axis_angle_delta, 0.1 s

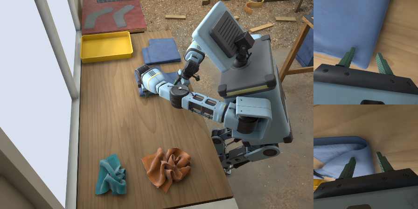R 434 -163 29, 39 3 -92, -40 91 -14, 60. L 620 -85 29, -2 -18 -98, -40 90 -16, 60. Base. Camera 307 1010 1198, 14 -64 -75, -98 -22 0

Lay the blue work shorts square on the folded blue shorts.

right position: 0.1 0.0 -0.3
left position: 0.0 0.0 -0.4
base: 0.0 0.0 0.0
